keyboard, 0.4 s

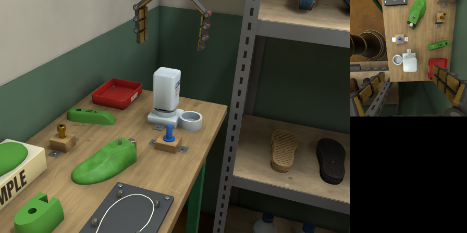R 5 265 843, 0 100 0, -95 0 31, 132. Camera 465, 3 47 88, 100 -6 0

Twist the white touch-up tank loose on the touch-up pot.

> a3 f31 e1 x40
